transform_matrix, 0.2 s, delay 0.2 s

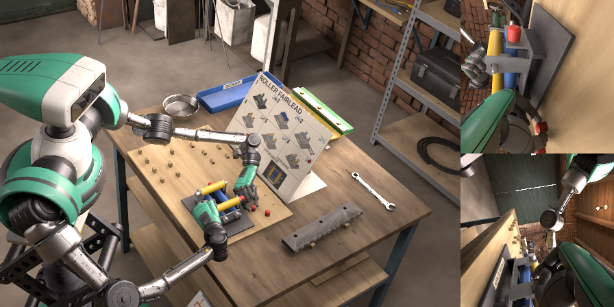R 420 119 99, 19 77 -61, -73 52 44, 0, tips 21 44 80, 16 58 127, 6 44 75, -10 40 66, -23 39 59. L 560 242 27, 52 -45 -73, 65 76 0, 8, tips 15 -30 124, 15 -62 125, 7 -43 74, -10 -41 66, -22 -39 60. Base. Camera 496 -1088 1417, -2 75 -66, 99 9 8
right matrix: -0.657 -0.730 0.186 0.420 -0.360 0.521 0.774 0.119 -0.662 0.442 -0.606 0.099; gripper: 0.000; thumb: 0.021 0.044 0.080; index: 0.016 0.058 0.127; middle: 0.006 0.044 0.075; ring: -0.010 0.040 0.066; little: -0.023 0.039 0.059
left matrix: -0.554 0.654 0.515 0.560 0.477 0.757 -0.448 0.242 -0.683 -0.002 -0.731 0.027; gripper: 0.008; thumb: 0.015 -0.030 0.124; index: 0.015 -0.062 0.125; middle: 0.007 -0.043 0.074; ring: -0.010 -0.041 0.066; little: -0.022 -0.039 0.060
base: 0.000 0.000 0.000

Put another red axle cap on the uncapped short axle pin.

right matrix: -0.658 -0.730 0.188 0.421 -0.359 0.523 0.773 0.119 -0.662 0.441 -0.606 0.098; thumb: 0.022 0.044 0.080; index: 0.018 0.045 0.123
left matrix: -0.554 0.654 0.515 0.560 0.477 0.757 -0.448 0.242 -0.683 -0.002 -0.731 0.028; gripper: 0.000; thumb: 0.016 -0.034 0.123; index: 0.016 -0.055 0.124; middle: 0.007 -0.043 0.073; little: -0.021 -0.040 0.059
